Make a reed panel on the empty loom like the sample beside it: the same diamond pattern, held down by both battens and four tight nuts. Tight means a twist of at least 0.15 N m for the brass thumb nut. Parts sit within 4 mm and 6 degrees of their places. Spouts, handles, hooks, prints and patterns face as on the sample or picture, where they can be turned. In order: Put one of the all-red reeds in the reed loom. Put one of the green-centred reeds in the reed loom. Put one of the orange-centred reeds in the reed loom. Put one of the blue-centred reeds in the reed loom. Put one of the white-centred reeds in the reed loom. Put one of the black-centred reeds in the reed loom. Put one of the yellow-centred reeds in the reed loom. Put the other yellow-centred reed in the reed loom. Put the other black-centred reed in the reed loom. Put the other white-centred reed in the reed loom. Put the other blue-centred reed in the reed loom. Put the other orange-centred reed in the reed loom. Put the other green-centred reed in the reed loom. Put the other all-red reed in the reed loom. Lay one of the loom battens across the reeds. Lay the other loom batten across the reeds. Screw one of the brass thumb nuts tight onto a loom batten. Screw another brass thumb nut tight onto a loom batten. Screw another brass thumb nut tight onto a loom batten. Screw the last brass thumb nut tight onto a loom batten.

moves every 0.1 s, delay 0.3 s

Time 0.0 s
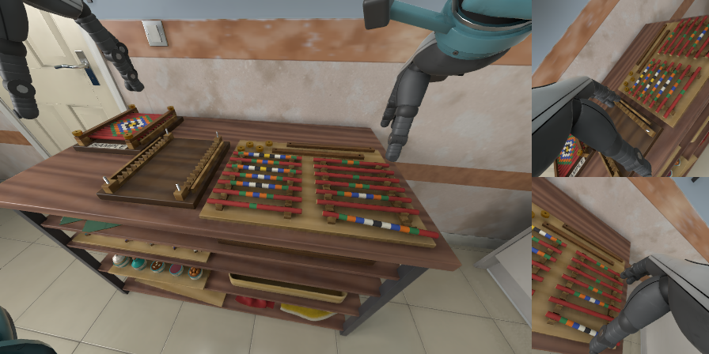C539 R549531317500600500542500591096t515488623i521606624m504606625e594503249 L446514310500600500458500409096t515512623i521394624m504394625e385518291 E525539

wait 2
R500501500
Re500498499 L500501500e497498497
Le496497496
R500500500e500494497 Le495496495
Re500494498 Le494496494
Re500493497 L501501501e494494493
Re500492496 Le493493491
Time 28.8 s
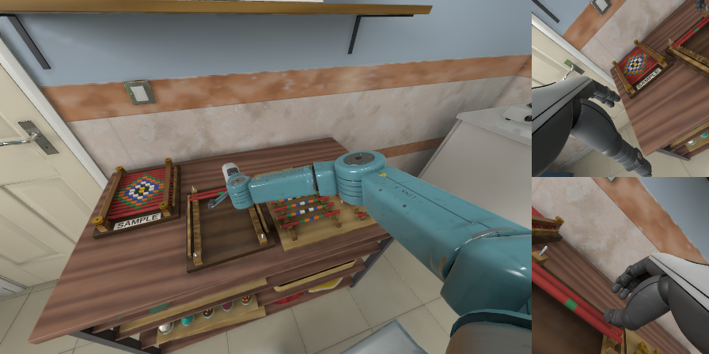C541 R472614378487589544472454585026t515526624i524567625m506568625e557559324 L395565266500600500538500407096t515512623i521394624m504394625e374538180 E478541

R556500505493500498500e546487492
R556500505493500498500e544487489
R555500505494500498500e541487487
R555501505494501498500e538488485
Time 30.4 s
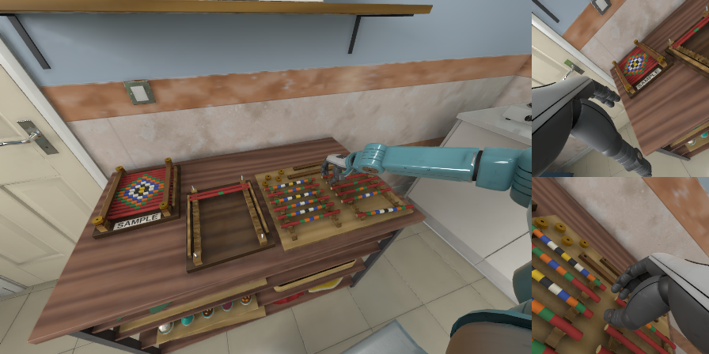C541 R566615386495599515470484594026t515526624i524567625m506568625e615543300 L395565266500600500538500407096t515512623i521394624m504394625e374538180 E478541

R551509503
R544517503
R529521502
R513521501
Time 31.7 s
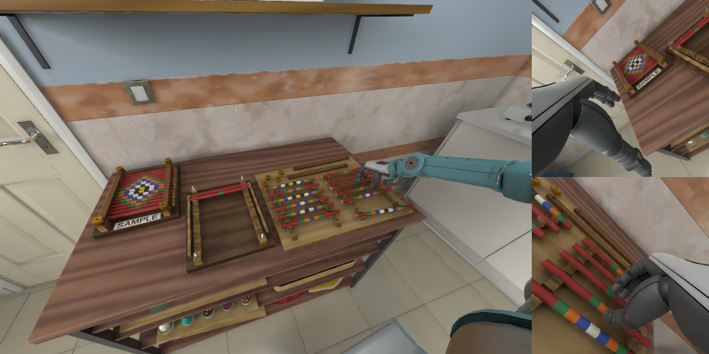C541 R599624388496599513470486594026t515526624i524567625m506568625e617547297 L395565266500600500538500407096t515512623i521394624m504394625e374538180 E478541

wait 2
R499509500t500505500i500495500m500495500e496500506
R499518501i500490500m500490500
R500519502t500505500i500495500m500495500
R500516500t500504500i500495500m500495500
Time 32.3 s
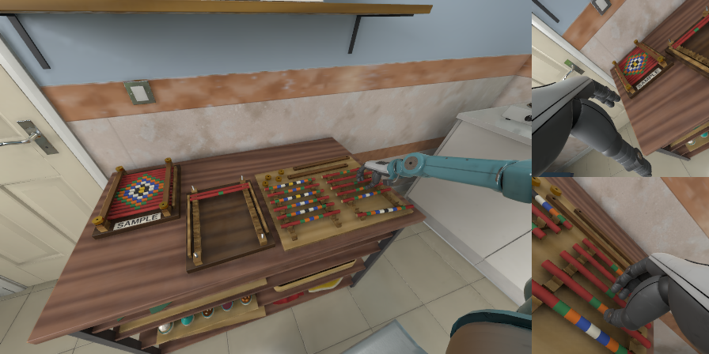C541 R599625388496599513470486594026t515526624i524567625m506568625e616547298 L395565266500600500538500407096t515512623i521394624m504394625e374538180 E478541

R500508499t500504500
R500503500t500504500
Rt501509497i499495498m500496498
R500500500t502521492i498489496m499490495
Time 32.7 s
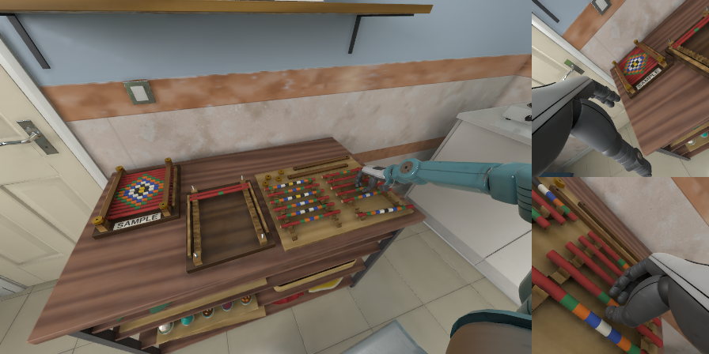C541 R599632388496599513470486594013t515532624i524560625m506560625e614550299 L395565266500600500538500407096t515512623i521394624m504394625e374538180 E478541

R500498500t503527488i497487494m499487493
R500494500t503524490i497488495m499488494
R500487500i497487495m500487494
R499479500
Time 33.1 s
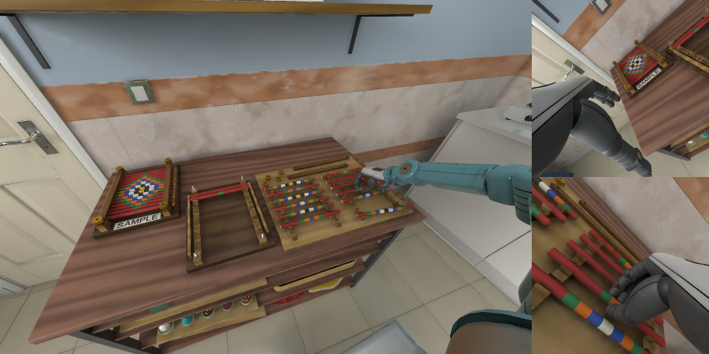C541 R599632388496599513470486594008t515535624i524558625m506558625e614549300 L395565266500600500538500407096t515512623i521394624m504394625e374538180 E478541

R494467499
R485460498t502521492i498488496m499489495
R469467497t502519493i498490497m499490496
R454481495t502517494i499491497m499491496
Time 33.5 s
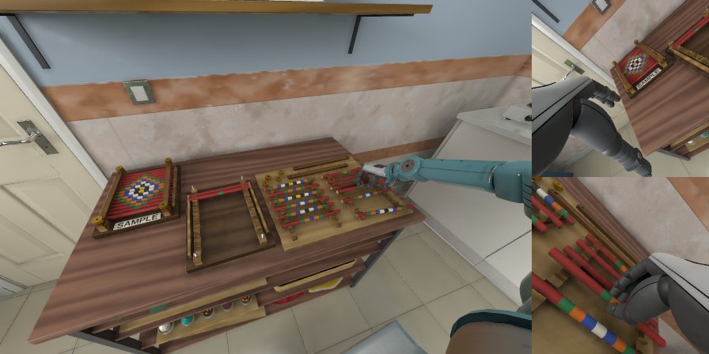C541 R598625388496599513470486594007t515536624i523558625m507558625e616545297 L395565266500600500538500407096t515512623i521394624m504394625e374538180 E478541

R446493495501500501500t502514495i499492497m499492497
R444498494t501512496i499494498m499494497
R444500494502500501500t501510497i499495498m499495498
R443500494502500501500t501509497
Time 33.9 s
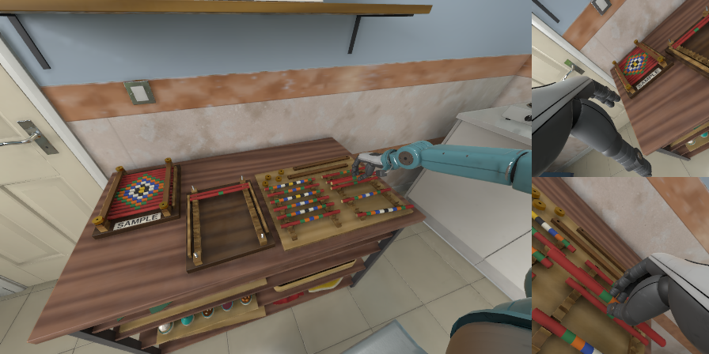C541 R584614387496599513470486594007t515535624i524558625m507558625e617541296 L395565266500600500538500407096t515512623i521394624m504394625e374538180 E478541

R443500494503500502500e484502518
R444500494503500502500t501510497e481502520
R444500494504500501500t501513496i498494498m500493497e478504521
R444500494504500501500t501515495i498493497
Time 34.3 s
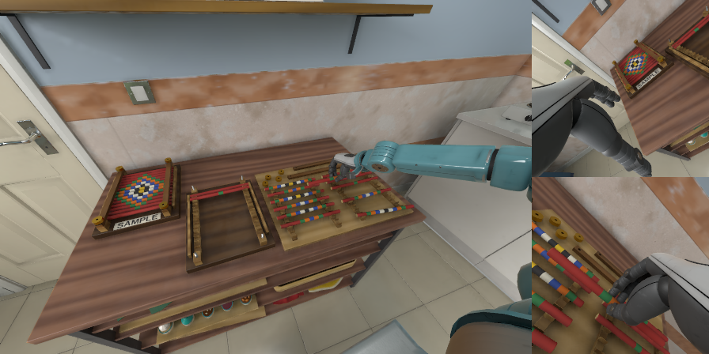C541 R560614384495599516470483594008t515535624i524558625m506558625e612542303 L395565266500600500538500407096t515512623i521394624m504394625e374538180 E478541

R444500494505500502500m499492496
R444501493505500502500t502516495i499492497
R444500493505499502500m499491496e467509521
R444500493505499502500t502519493i499491497e463508521
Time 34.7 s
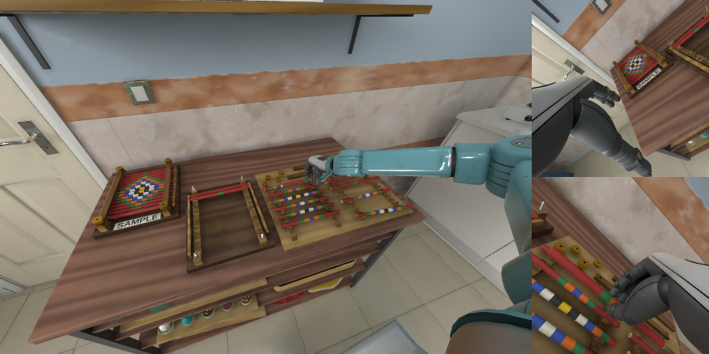C541 R537614382493597522470477593008t515535624i523558625m507558625e602545312 L395565266500600500538500407096t515512623i521394624m504394625e374538180 E478541

R444500494506500502500e461510519
R444501493507500502500t502517494e459513516
R444501493507500502500t502516494i498492497e457514513
R444500493507499502500t501515495m499492496e455514511
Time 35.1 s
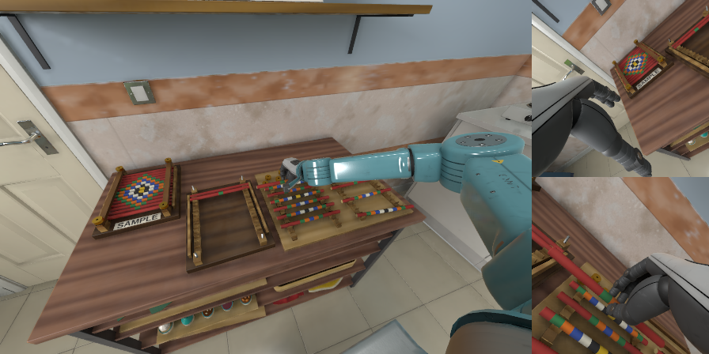C541 R513614379490595529470470591007t515535624i524558625m506558625e587549320 L395565266500600500538500407096t515512623i521394624m504394625e374538180 E478541

R444501493508499502500t501514496i498493498e453515508
R444500494508500503500e452515504
R444500493508500503500m500493497e450515500
R446502493509500503500t501513496e450515496
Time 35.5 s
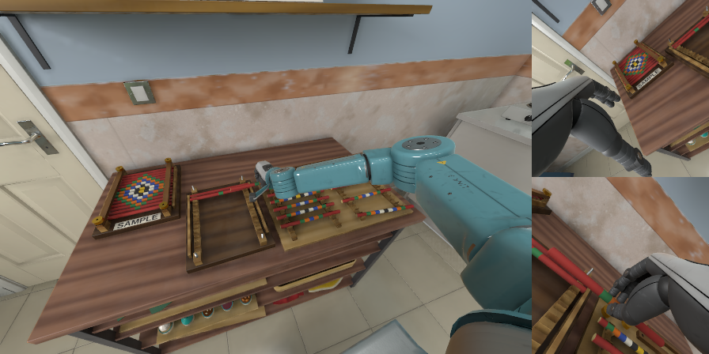C541 R490614376487592538471460587008t515535624i524558625m506558625e568555324 L395565266500600500538500407096t515512623i521394624m504394625e374538180 E478541

R449510493508499503500t501511496i499495498m500495498e451518492
R456517494507499502500t501509497e455520488
R472521496t501507498i499496499m500496499e468518489
R488520498t501508498m500496498
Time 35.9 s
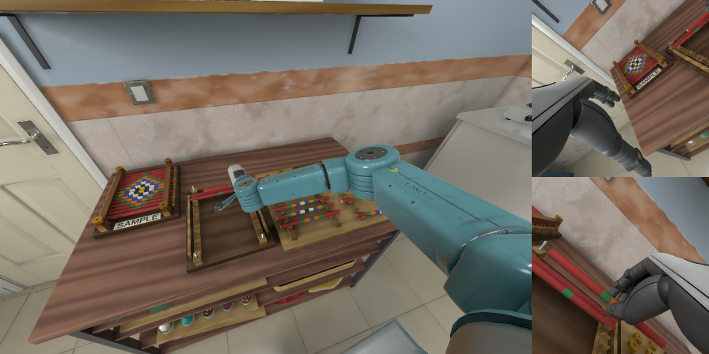C541 R466614374484586549473449581008t515535624i524558625m506558625e547561323 L395565266500600500538500407096t515512623i521394624m504394625e374538180 E478541

R498514500t501510497i499495499m500495498
R500505500500500501500
Rt500509497i500496498m500496498
Rt500507498
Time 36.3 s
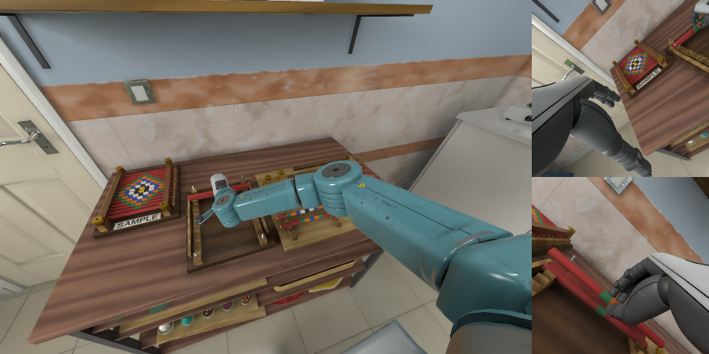C541 R456622372483583553473445579009t515534624i524558626m506558625e538567319 L395565266500600500538500407096t515512623i521394624m504394625e374538180 E478541

Ri500497499m500497499
Rt500508497m500496498
Rt501512497i499495499m499494498
R501500501
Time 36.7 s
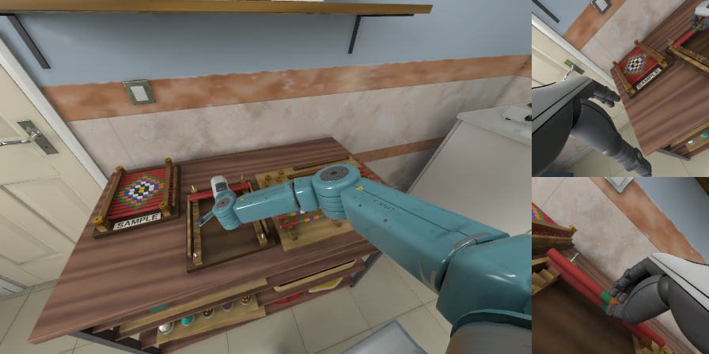C541 R456623372482583553474444579009t515534624i524558625m506558625e538567319 L395564266500600500538500407096t515512623i521394624m504394625e374538180 E478541

hold
Rt501510497
Rt500507498i499496499m500496498
Rt500505498i499497499m500497498
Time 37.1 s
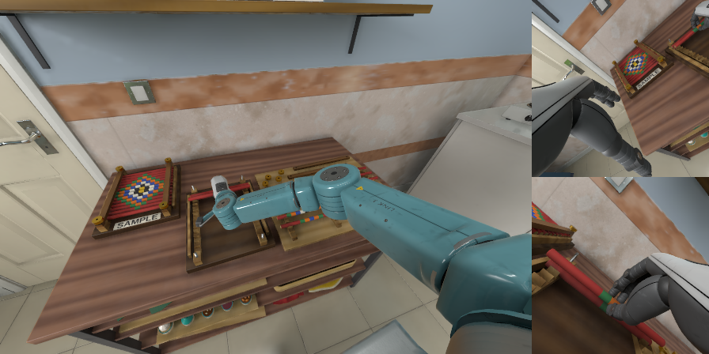C541 R456623373482583553474444579008t515534624i524558626m506558626e539567319 L395565266500600500538500407096t515512623i521394624m504394625e374538180 E478541

Rt500504499i499498499
R500503500t500503499m500498499
R499509500500500499500t500504499
R499512500t501508498i500497499m500497499
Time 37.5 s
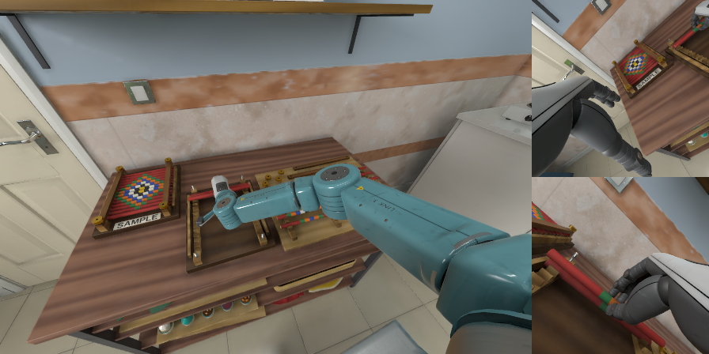C541 R457623373482583553474444579009t515534624i524558626m506558625e539567319 L395565266500600500538500407096t515512623i521394624m504394625e374538180 E478541

R499512500t501510497i500496499m500496498
R499509500
R500505500
Rt500508498
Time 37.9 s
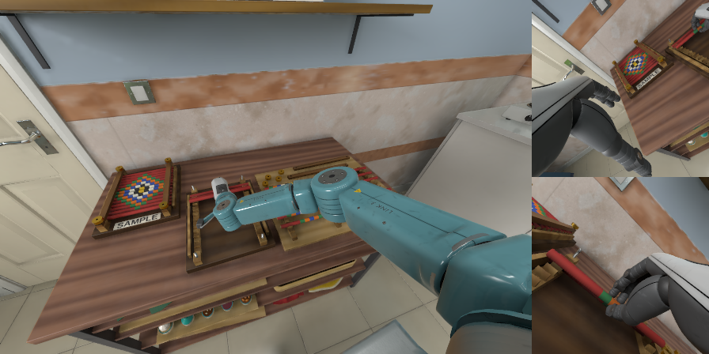C541 R456626373483583553473445579009t515534625i524558625m506558625e537570318 L395565266500600500538500407096t515512623i521394624m504394625e374538180 E478541

hold
hold
Rm500496499
Rt500506498i499497499m500497499
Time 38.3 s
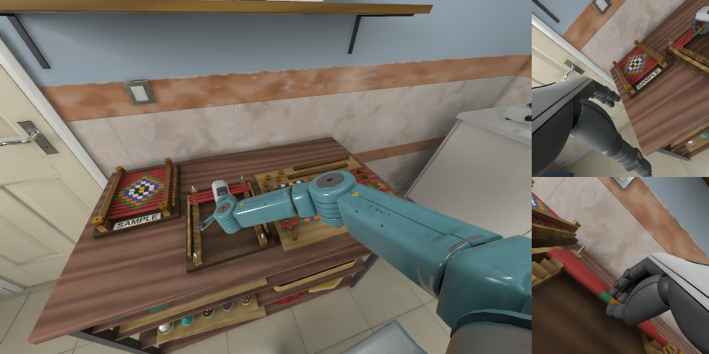C541 R456628373483583553473444579009t515534624i525558626m506558625e537570317 L395564266500600500538500407096t515512623i521394624m504394625e374538180 E478541

Rt500502500i500499500m500499500
Rt500499500i500501500m500500499
Rt500499500m500501500
Rt500499500i500503500m500502500
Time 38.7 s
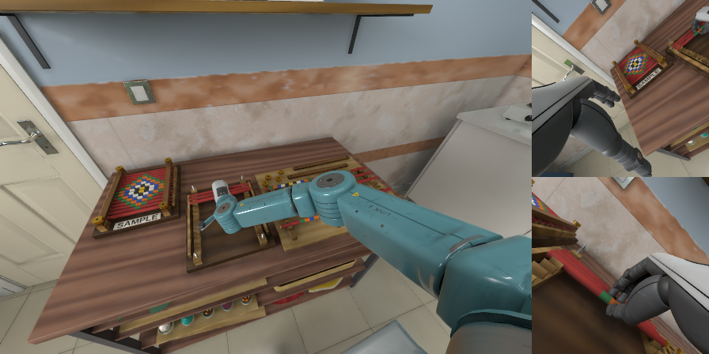C541 R456628373483583553473445579009t515534624i524558626m506558625e537570317 L395565266500600500538500407096t515512623i521394624m504394625e374538180 E478541

Rt500498500i500503500m500503500
Rt500495500i500508500m500506500
Rt500494500i500511500m500508500
Ri500511500m500506500
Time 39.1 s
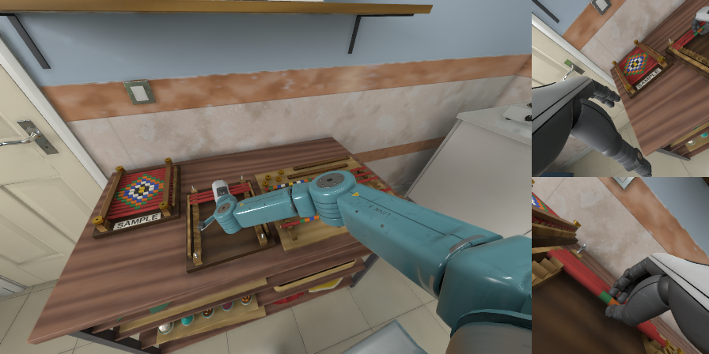C541 R456628373483583553473445579012t515532625i524559625m506559625e537570317 L395565266500600500538500407096t515512623i521394624m504394625e374538180 E478541

Ri499504500
Ri500499500
Ri500498500
R499499500
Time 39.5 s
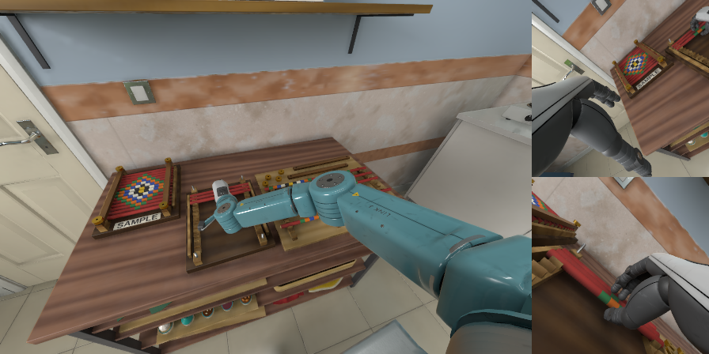C541 R456628373483583553473445579027t514526625i524570625m506567625e537570317 L395565266500600500538500407096t515512623i521394624m504394625e374538180 E478541

R500491500
R501482500
R509471498498501499500e515480512
R520465495496501499500e527474515
